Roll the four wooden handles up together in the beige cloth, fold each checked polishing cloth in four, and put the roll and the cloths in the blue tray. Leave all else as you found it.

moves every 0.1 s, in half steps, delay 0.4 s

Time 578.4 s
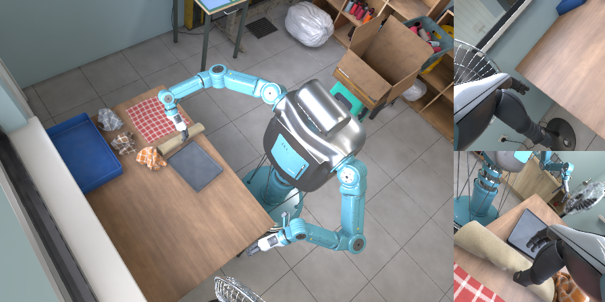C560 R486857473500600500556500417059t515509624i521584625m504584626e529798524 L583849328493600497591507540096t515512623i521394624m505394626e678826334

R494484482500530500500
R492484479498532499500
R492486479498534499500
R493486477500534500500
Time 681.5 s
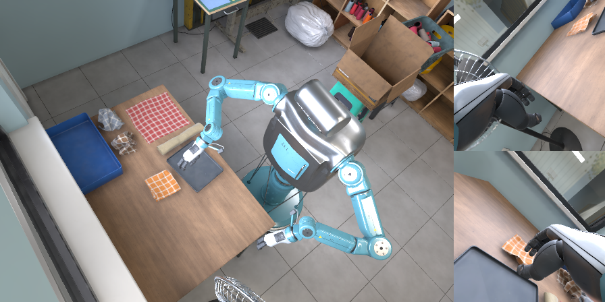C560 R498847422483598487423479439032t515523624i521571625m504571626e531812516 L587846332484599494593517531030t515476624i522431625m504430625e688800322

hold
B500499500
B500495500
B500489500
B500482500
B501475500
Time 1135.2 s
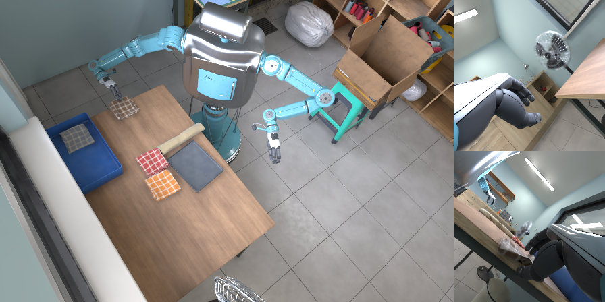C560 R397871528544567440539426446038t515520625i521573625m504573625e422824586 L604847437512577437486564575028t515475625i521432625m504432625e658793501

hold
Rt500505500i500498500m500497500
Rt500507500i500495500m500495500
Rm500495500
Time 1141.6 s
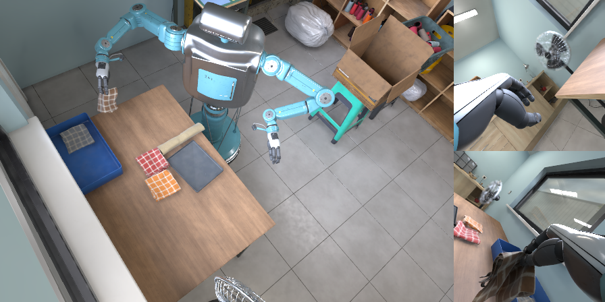C560 R392820499500582443499443418000t516540626i523552626m503549626e422791610 L604847437512577437486564575028t515475625i521432625m504432625e658793501

R485498469498520501500
R485498471498516501500
R484500472500516500500
R475500471498522501500
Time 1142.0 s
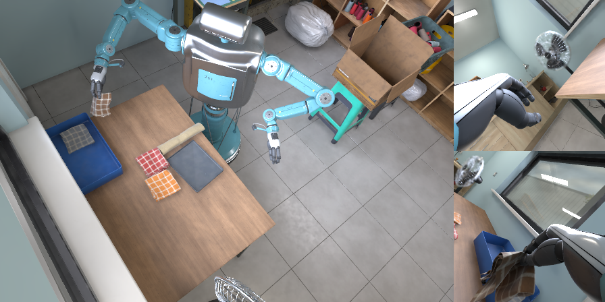C560 R386818492489582445484443419000t516540626i523552626m503549626e414773604 L604847437512577437486564575028t515475625i521432625m504432625e658793500

R470502464499526503500
R466504463497528503500
R466504463495528504500
R466502465495526504500
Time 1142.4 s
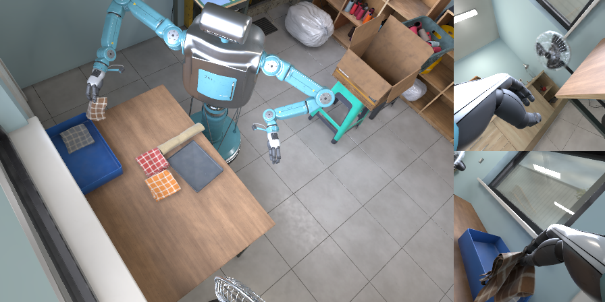C560 R382818485481582446473442423000t516540626i523552626m503549626e409757591 L604847437512577437486564575028t515475625i521432625m504432625e658793500

R466500465495526504500
R464500466493524505500
R464502466493522505500
R464500464495520504500
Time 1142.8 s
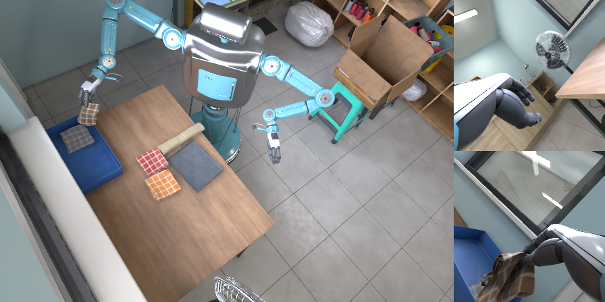C560 R374818477469580448459440431000t516540626i523552626m503549626e404757580 L604847437512577437486564575028t515475625i521432625m504432625e658793500

R464500464496520506500
R462500465494518506500
R460500465494516506500
R462500465494516506500
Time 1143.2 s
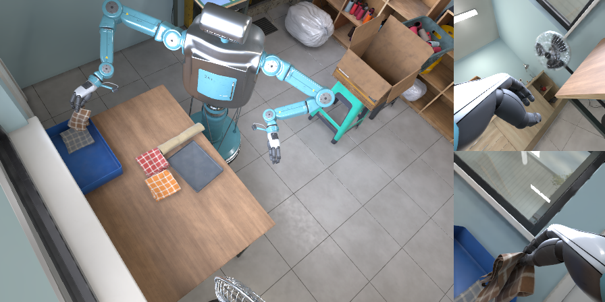C560 R366818470458577451450436442000t516540626i523552626m503549626e400766573 L604847437512577437486564575028t515475625i521432625m504432625e658793500

R464500466496516506500
R466502470495510504500
R466502472495506504500
R469504473496506506500
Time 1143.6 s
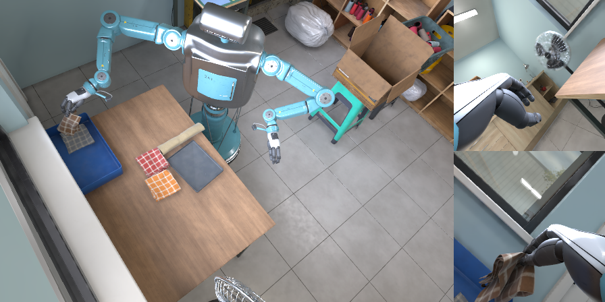C560 R356819461448573455446431452000t516540626i523553626m503549626e398779566 L604847437512577437486564575028t515475625i521432625m504432625e658793500

R469504473
R470504475498504505500
R473504478496504506500
R484502485
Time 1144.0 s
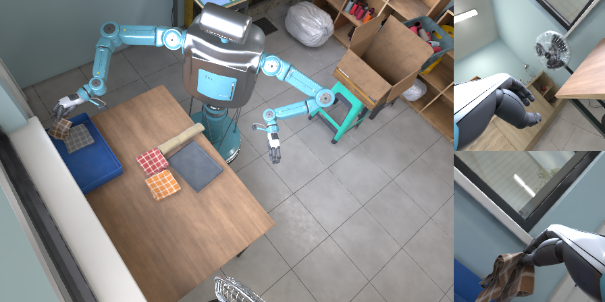C560 R349819456444570456445429456000t516541626i523553626m503549626e398788559 L604847437512577437486564575028t515475625i521432625m504432625e658793501

hold
R500500500
hold
hold
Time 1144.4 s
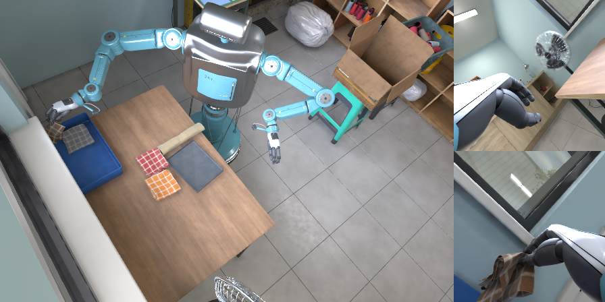C560 R344820451441567455446426459000t516541626i523553626m503549626e399794554 L604847437512577437486564575028t515475625i521432625m504432625e658793501

hold
hold
hold
hold
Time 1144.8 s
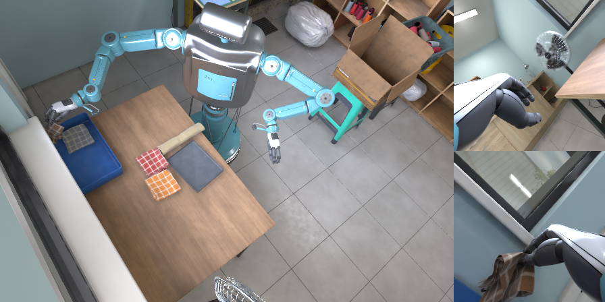C560 R344820451441567455447426459000t516541626i523553626m503549626e399794554 L604847437512577437486564575028t515475625i521432625m504432625e658793501

hold
hold
hold
hold
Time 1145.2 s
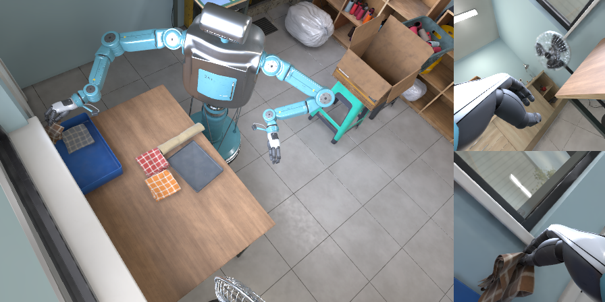C560 R344820451441567455447426459000t516541626i523553626m503549626e399794554 L604847437512577437486564575028t515475625i521432625m504432625e658793500

hold
hold
hold
hold
hold
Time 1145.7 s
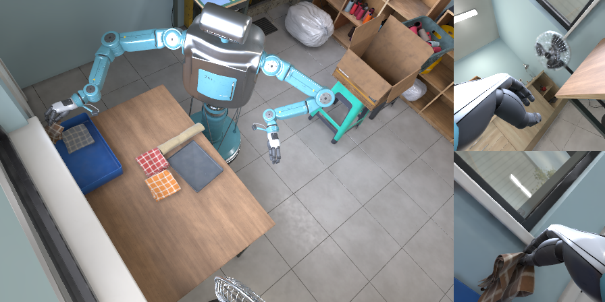C560 R344820451441567455447426459000t516541626i523553626m503549626e399794554 L604847437512577437486564575028t515475625i521432625m504432625e658793500

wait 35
R501508496
R501516491
R503520490
R503520490
R503520490500502500500
R503522490
R503524490
R502524493
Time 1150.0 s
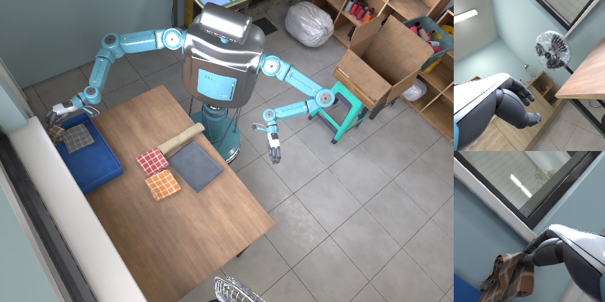C560 R344823450441567455447426459000t516541626i523553626m503549626e400797552 L604847437512577437486564575028t515475625i521432625m504432625e658793500

R502526493498500501500
R502528493
R502532493
R501536496
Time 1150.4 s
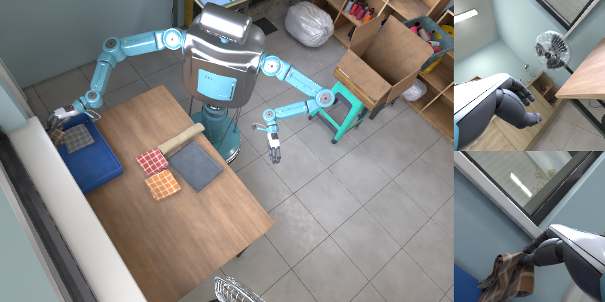C560 R345828448441567456446426460000t516541626i523553626m503549626e401800549 L604847437512577437486564575028t515475625i521432625m504432625e658793501

R502536495
R501534497
R505526509503500497500
R511520519504500494500
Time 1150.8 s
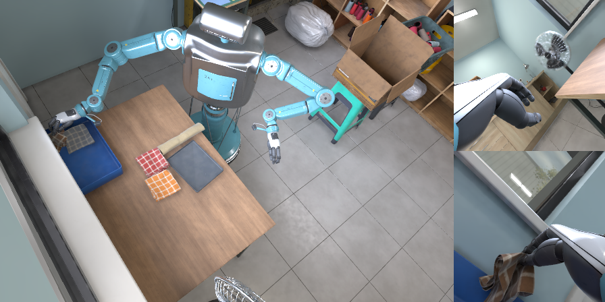C560 R345834446440567455446426460000t516541626i523553626m503549626e403805547 L604847437512577437486564575028t515475625i521432625m504432625e658793501

R516516528506500492500
R520514533506500492500
R523510534507500491500
R522508532509500488500
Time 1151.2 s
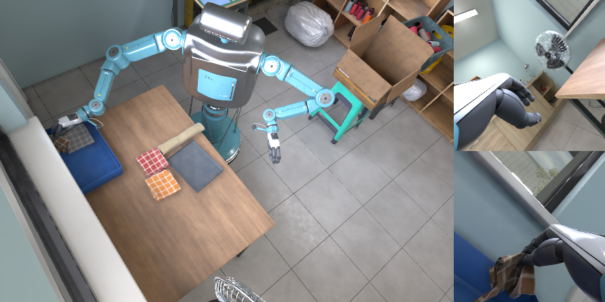C560 R346841447441568456445427459000t516541626i523553626m503549626e403806547 L604847437512577437486564575028t515475625i521432625m504432625e658793500

R521508529509500488500
R520510527509500488500
R520512525510500488500
R518512521512500485500
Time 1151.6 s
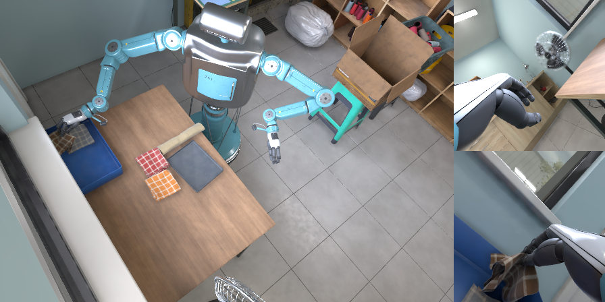C560 R351844454446574459441432456000t516541626i523553626m503549626e401802554 L604847437512577437486564575028t515475625i521432625m504432625e658793501

R519512517512500485500
R516512515512500485500
R515514514510500486500
R515512512509500488500
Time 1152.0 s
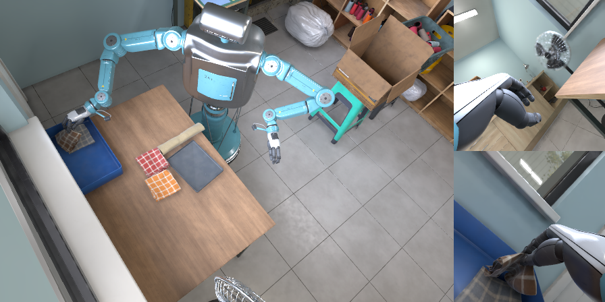C560 R355846460453581465435441452000t516541626i523553626m503549626e400797558 L604847437512577437486564575028t515475625i521432625m504432625e658793501

R512512510509500488500
R510512509509500488500
R509512507509500488500
R508512506509500488500
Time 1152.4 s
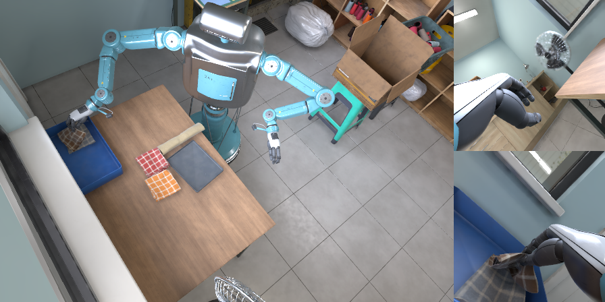C560 R359850463462588471430452447000t516541626i523553626m503549626e399794559 L604847437512577437486564575028t515475625i521432625m504432625e658793501

R506512504507500491500
R506512504506500492500
R506512504506500492500
R506510504506500492500
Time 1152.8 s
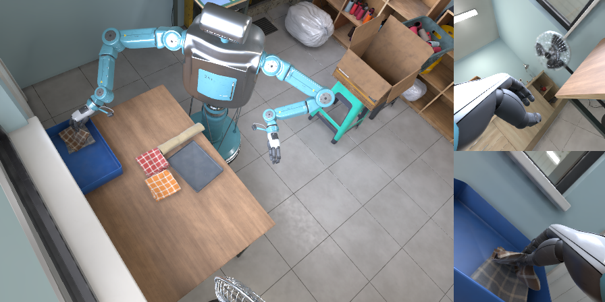C560 R362852465469592477426462445000t516541626i523553626m503549626e399793559 L604847437512577437486564575028t515475625i521432625m504432625e658793500

R503506503
R501502502502500499500
hold
hold
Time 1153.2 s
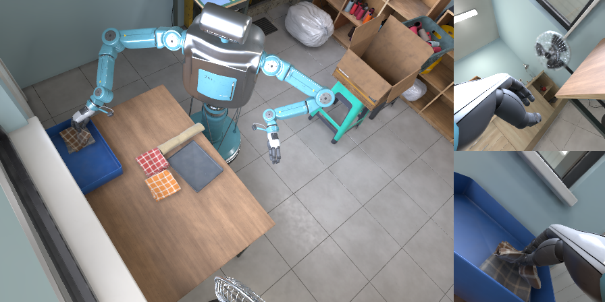C560 R363855467475595481424469443000t516541626i523553626m503549626e399793559 L604847437512577437486564575028t515475625i521432625m504432625e658793500

hold
hold
hold
hold
